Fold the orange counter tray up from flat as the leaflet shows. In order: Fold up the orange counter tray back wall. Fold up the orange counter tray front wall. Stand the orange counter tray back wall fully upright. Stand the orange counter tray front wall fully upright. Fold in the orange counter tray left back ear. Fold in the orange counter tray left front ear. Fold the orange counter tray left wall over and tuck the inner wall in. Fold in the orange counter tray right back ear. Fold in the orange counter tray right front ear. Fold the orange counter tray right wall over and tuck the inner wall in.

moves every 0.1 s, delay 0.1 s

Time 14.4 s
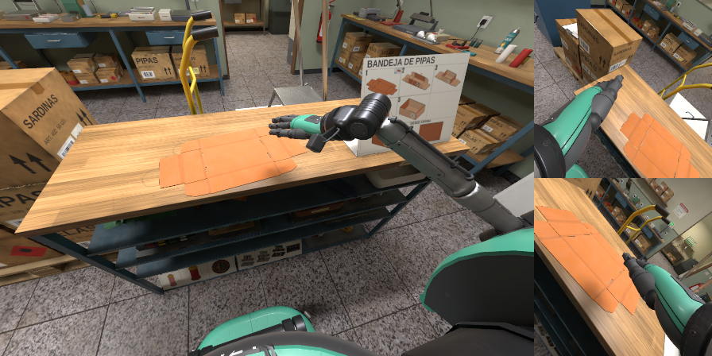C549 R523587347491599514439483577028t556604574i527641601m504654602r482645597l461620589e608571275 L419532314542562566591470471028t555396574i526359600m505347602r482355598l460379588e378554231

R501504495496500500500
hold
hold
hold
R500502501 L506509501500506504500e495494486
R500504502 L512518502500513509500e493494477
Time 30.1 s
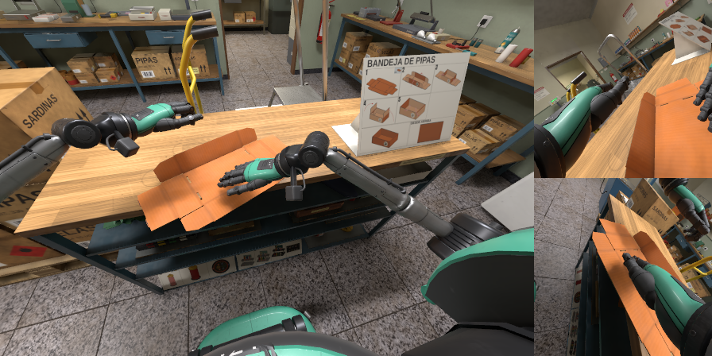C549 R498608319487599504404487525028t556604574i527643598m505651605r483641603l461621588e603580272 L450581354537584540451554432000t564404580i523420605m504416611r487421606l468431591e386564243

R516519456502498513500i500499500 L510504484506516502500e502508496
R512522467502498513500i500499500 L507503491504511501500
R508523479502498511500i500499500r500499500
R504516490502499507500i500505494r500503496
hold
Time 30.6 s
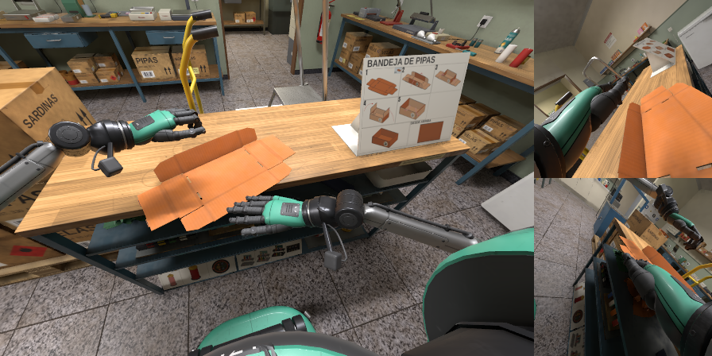C549 R503618302466594508409465521027t556604574i526637604m504654602r483640603l461621588e616569258 L454582349543582539438558446000t564404580i523420605m504416611r487421606l468431591e387566242

hold
hold
Ri500499500
Lt507509506i500497506m500499502
Rr500499500 Lt512537524i499489516m500495506r500497504l500498503
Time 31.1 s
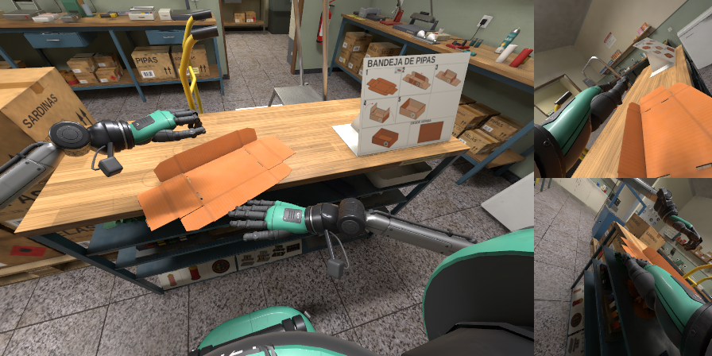C549 R503619301465593508409464521027t556604574i526639603m504654602r483642601l461621588e617569257 L454582349543582538439557446000t565406581i523419606m504416611r487421606l468431591e387566242

Ri501505494r499503496 Lt495568540i498479518m500489510r501488511l501490511
Lt458589538i498475509m500482511r501479514l503476514
Lt446574522i499490504m500483508r501480510l502466505
Lt455545505r500484505l502475499
Ri500499500r500503496 Lt481520497i500503502l502489498
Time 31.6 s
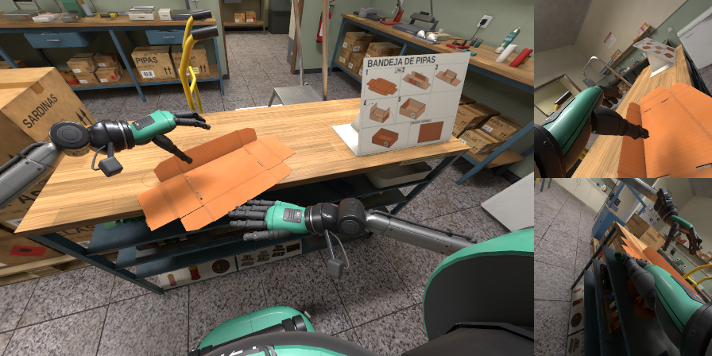C549 R503619301465593508409464521029t556604574i527641600m504654602r482642601l461621588e617569257 L454582349543582538439557446095t525505625i521395624m504394625r487397621l470397602e387566242

Lt490507498i500499500
Ri500503496 Lt495503499
hold
hold
L500507498t499495501i500509501m500506500r500505500l500504502
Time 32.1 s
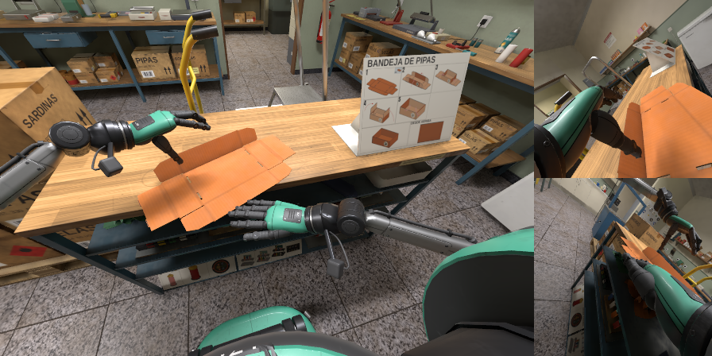C549 R503619301465593508409464521028t556604574i526640601m504654602r483642601l461621588e617569257 L454582349543582538439557446096t516512623i521394624m504393625r487393622l473397603e387566242

R501501499 L501516496t499490501m500511500r500511500
R505506497 L502522495t499490501m500511500r500511499l499504502
R509511495 L502524495t500494500i500503500m500506500r500503499l499502501
R508515495 L502524495t500496500i500504500m500501500r500502500
R505517497 L502523495500499500500t500499500i500502500m500501500
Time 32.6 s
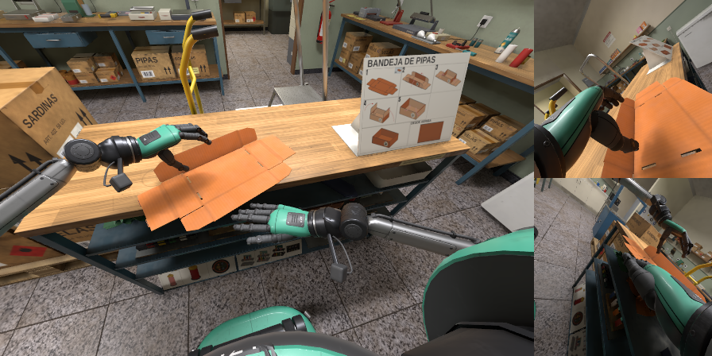C549 R506623300465593508409464521028t556604574i526641601m504654602r483642601l461621587e618566257 L454593346543582538439558446081t515501624i521405625m504405625r487403621l472405607e388571239

R502517499 L501518496
R499514501499499500500 L501514497i500499500
R492507507 L500512498
R485502511 L500512500
R482500512 L500512500
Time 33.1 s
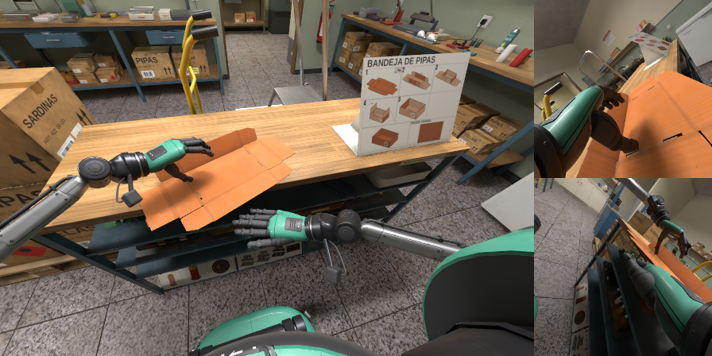C549 R503629302465593507409464520028t556604574i526641601m504654602r483642601l461621587e614573257 L455601345543582539439558446080t515500624i521406625m504405625r487404622l472405607e389574237

R485498511 L500513500
R492488507500501499500 L501513500t500502500
R498478504500501498500 Lt500505500
R499472504499500497500 Lt500507499
R497468507499500496500l500502497 Lt499509499
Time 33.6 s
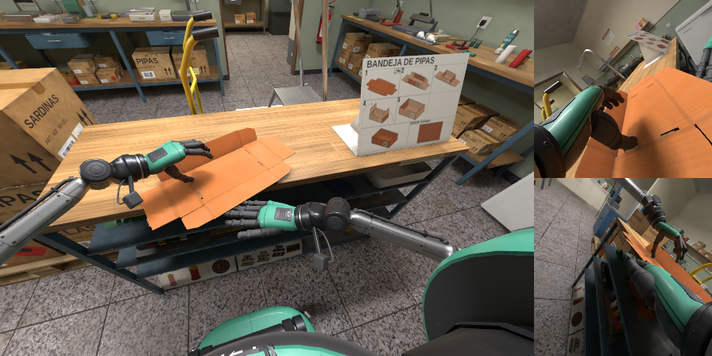C549 R499622305468595507408467521028t556604574i526641601m504652603r483642601l460620589e611577260 L454601345541582539439557445074t515495625i521406625m504405625r487404622l472405607e389574237

R493466512499500493500 Lt499510499
R488466517499500490500m500501498l500504495 Lt499511499
R485470521498499488500i500499500m500502498r499504494 Lt500513499
R483475523497499486500i500503496m500502497r499506492l499505493 Lt501514499
R482481523497500484500r498507491l499505493 Lt501515498
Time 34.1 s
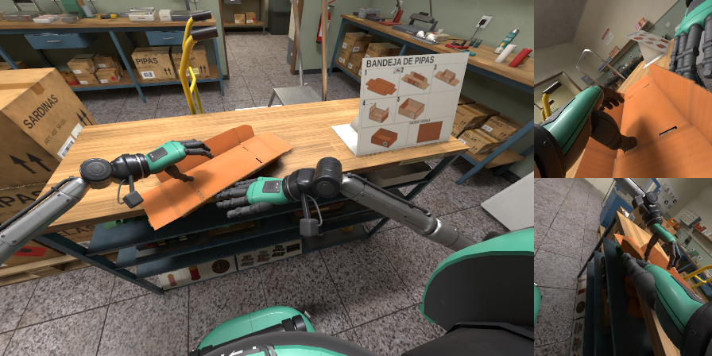C549 R495607313487599502403487522027t556604574i526639603m504653603r484639604l461620589e599582275 L454601346541582539439557445075t514495625i521406625m504405625r487404622l472405607e389574238

R482486522497500482500m500501498r498508490l499504493 Lt502516498
R484492520496500482500m500500499r497508489l499503496 Lt502517497
R486497517496500484500i501503496m500500501r496507489 Lt503518497
R490499511498500490500r496507489l500501499
R496500505500500497500i500499500r496504491 Lt503519496
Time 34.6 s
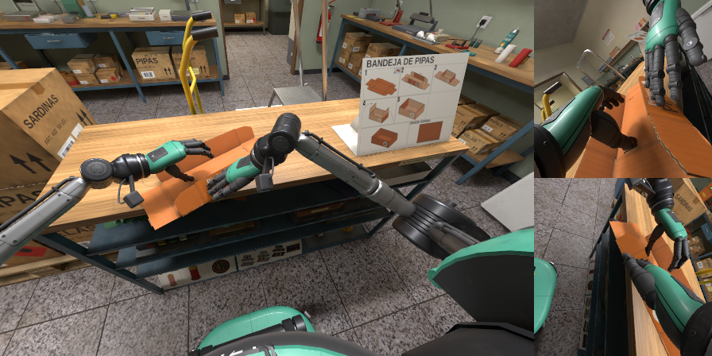C549 R490603321515599496404515522029t556604574i526641601m504654601r484644597l460623586e579581293 L454601346542582539439557445075t514496625i521406625m504405625r487404622l472405607e389574238

R505501496501500507500i500503496m500501499r496502494l500501498 Lt503520496
R512502488502500514500m500500499r497502496l499502498 Lt503521495
R515505482504500518500m500501499 Lt503522495
R516510480504500518500m500499500r498501499 Lt503522495
R515515479503500518500i500499500m500499501r499501500l501500500 L501512499t503522495
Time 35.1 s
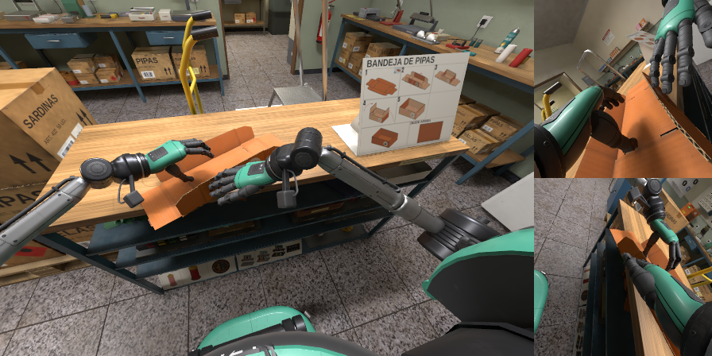C549 R494604314491600502403491522029t556604574i526641600m505655601r481647591l459624584e596582279 L454601346542582539439557445077t514498624i521406625m504405625r487404622l472405607e389574238

R512516481503500518500i501503496m500499501r499500502l501499501 Lt504521495
R505505488504500519500r501499504
R499493496504500517500r502498504l500499501 Lt504520495
R497492501502500511500r502498504 Lt505518495
Rr501498503 Lt505516496
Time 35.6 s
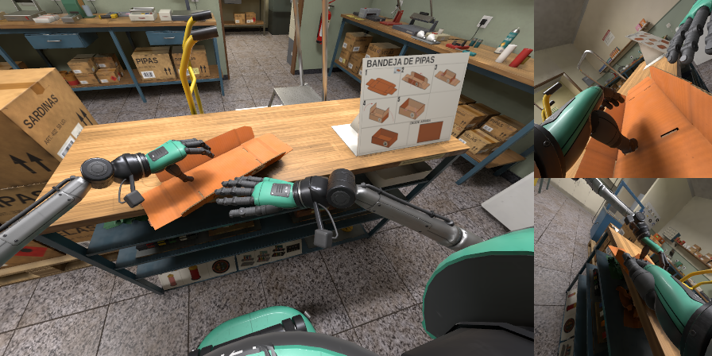C549 R496605309462592509410461520029t556604574i527641600m505654602r482646595l460623585e610576264 L454601346542582539439557446078t514498624i521406625m504405625r487404622l472405607e389574238

Ri500499500 Lt507514496
Ri500503497 Lt507514497
R499499502500501500500 Lt507515497
R494491511501506502500 Lt507515498
R488484522502511504500i500500499 Lt506515498
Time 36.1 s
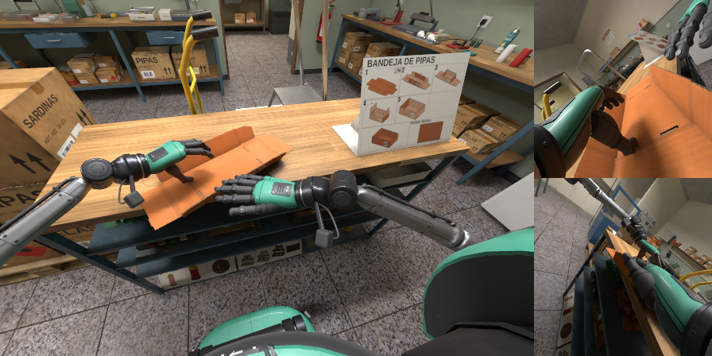C549 R495603311461592510411460523029t556604574i527642599m505654602r482645597l460623585e609577264 L454602346542582539439557446077t516497622i521406625m504405625r487404622l472405607e390575237

R483481532503513505500i500500499
R480481539503513505500
R480485542503514505500i500503496
R481491543504514505500
R483497544504514505500 Lt505515498
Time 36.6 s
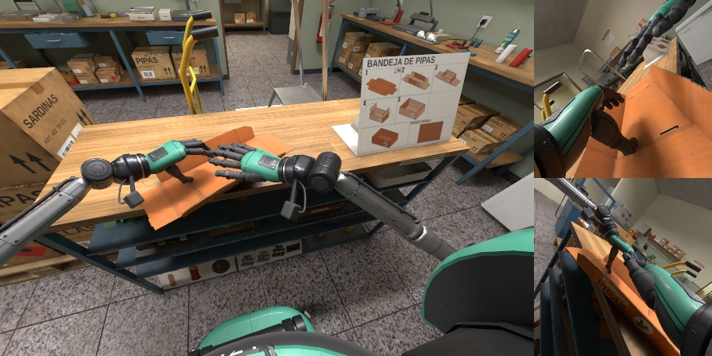C549 R485595331457587525423451541028t556604574i526640601m505654602r482645597l460623585e593590269 L454602346542582539439557446077t515497622i521406625m504405625r487404622l472405607e390575237

R485502544504514504500
R487509543504514504500
R489516539504514505500 Lt504514498
R492521532504514505500
R497524525504514505500
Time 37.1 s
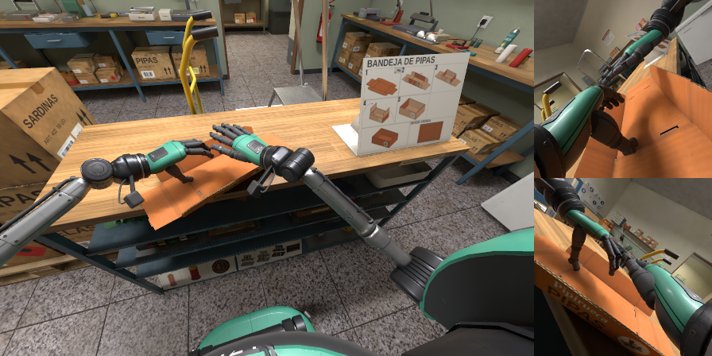C549 R479600353458581541440442555028t556604574i526640601m505654602r482645597l460623585e576599269 L454602346542582539439557446077t515497622i521406625m504405625r487404622l472405607e390575237

R501521517504514505500
R503518511503513504500 Lt503514498
R503515506502509502500
R501514503
R498510504
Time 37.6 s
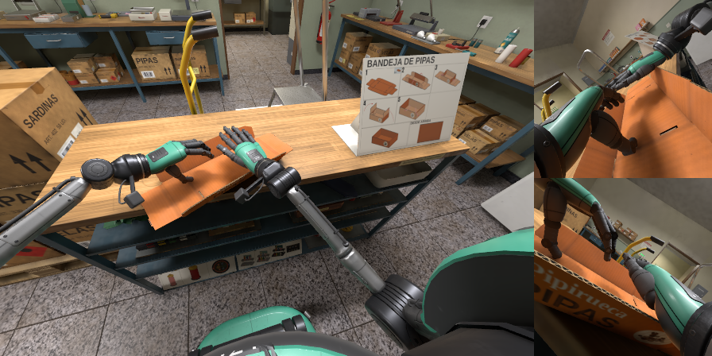C549 R480608358462577551454436562028t556604574i526640601m505654602r482645597l460623585e565605259 L454602346542582539439557446076t515497622i521406625m504405625r487404622l472405607e390575237

R495505506
R493502508 Lt503514498
R493505508499500499500 L501507499t501505500i500503500m500503500r500502500l500503501
R494507507498500499500 L499494498500501498500t501495502i500509500m500509500r500508500l500505502e497496498
R495508506499500499500 L496478497501502497500t501501502i500501500m500501500r500507500
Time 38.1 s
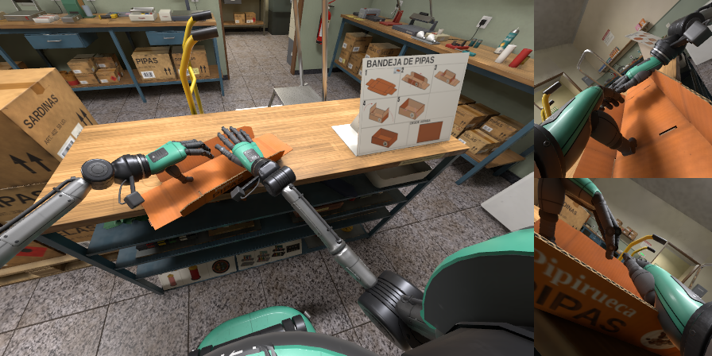C549 R477609362463578550453438563028t556604574i526640601m505654602r482645597l460623585e562605262 L454601345542582538438557446074t515498623i521409625m504409625r487407622l473410609e389574237

R497508504 L492459501502502497500t501488502i500505500m500502500r500506500l500502500
L489452506502502497500t501473498i499512500m500506500r500505500l500503500
L486454518502502497500t500499500i500502500m500503500r500501500l500501500
L484463529501502498500t500502500i500503500m500505500r500504500l500503500
L483480540501502498500m500503500e514494535
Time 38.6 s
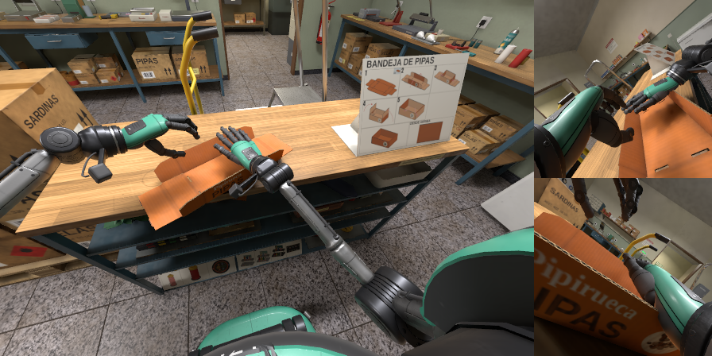C549 R477609362464579549452439563028t556604574i526640601m505654602r482645597l460623585e562604263 L448579351548579540439562450057t515487624i521415626m504414625r487414622l473413609e388569243

L485497546502502498500
L492519539502502498500
L499534526502502498500i500501500
L505540511502501498500
L508536500502501498500
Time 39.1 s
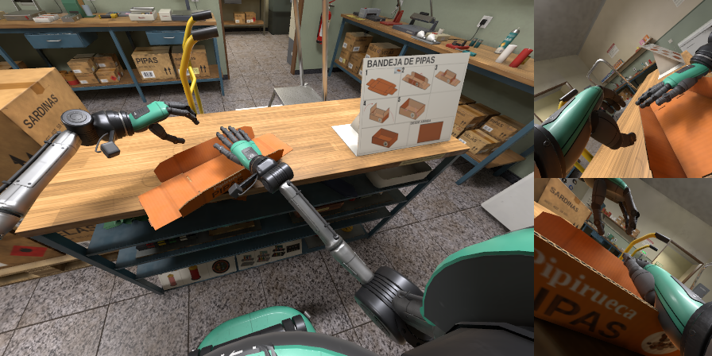C549 R477609362464580549452439564028t556604574i526640601m505654602r482645597l460623585e561604263 L446588367553575540440566455056t515488624i521418625m505417625r487417622l473415609e401572257

R499507501 L510520492
L512505488
L510497489t501501500
L508497492e493499493
L506498495
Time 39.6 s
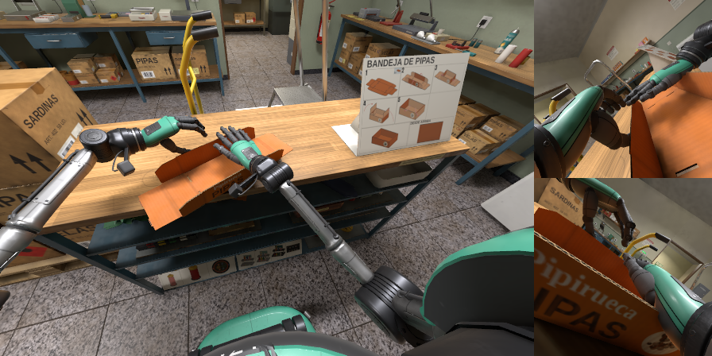C549 R477609362464579549452439564028t556604574i526640601m505654602r482645597l460623585e561604263 L451592362553574541440567456056t514488624i521418625m505417625r487417622l473415609e400576252

L504499496
Lt502501500
hold
hold
R497507504
R495507506 Lt503500500
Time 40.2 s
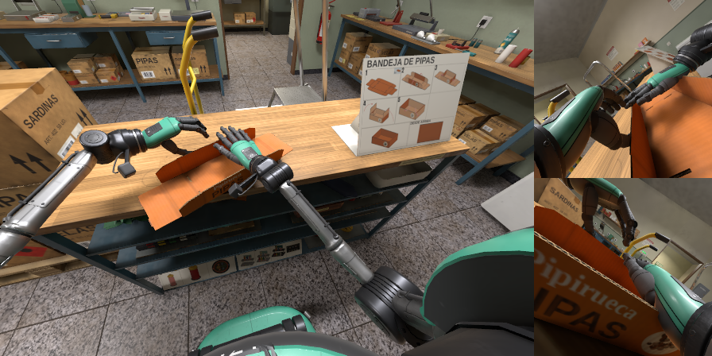C549 R477609362464579549452439564028t556604574i526640601m505654602r482645597l460623585e561604263 L452592361553574540440567456056t514489624i521418625m505417625r487417622l473415609e399576251

hold
hold
hold
L500500501
R500507500501500501500 L499500503
R501509499498500499500
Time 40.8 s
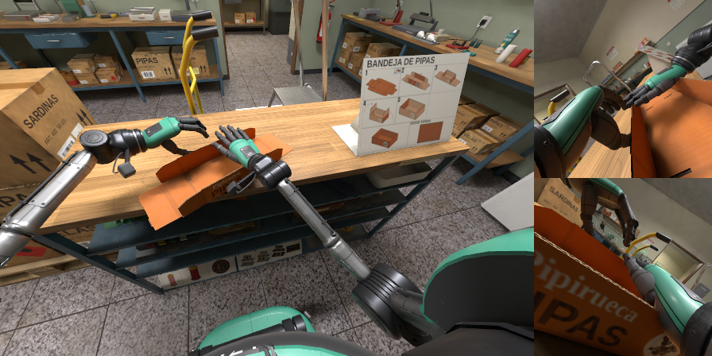C549 R476609364464580548452440564028t556604574i526640601m505654602r482645597l460623585e560604265 L452592361554574540440567456056t515489624i521418625m505417625r487417622l473415609e399576252

R502511498495500497500 L499500501
R502512498494500496500
R502511498495500496500i501503496 L497500499
R502510498497500497500 L483500494500499499500
L468501486501498498500
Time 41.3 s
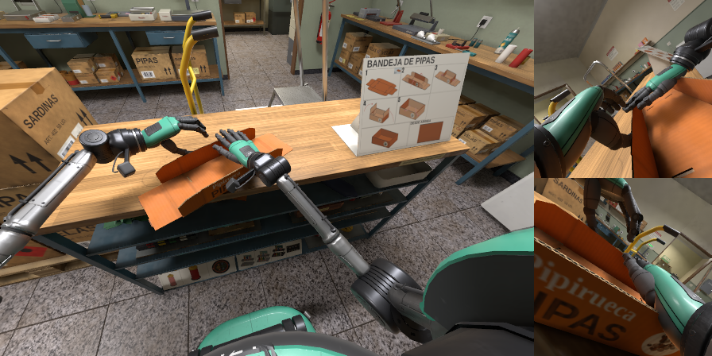C549 R477612362470586541449449569031t556604574i526645595m505654602r482645597l460623585e560603267 L451592361554574541441567456056t516489624i521418625m505417625r487417622l473415609e398576250

Ri500497503 L462502479502497498500t500500501
R500508500i500496503 L464502475502497497500t499500500e484501469
Ri501496503 L470502476502497497500
Ri501496503 L478502479501497498500t499500500
Ri501498500 L492504484t499500500
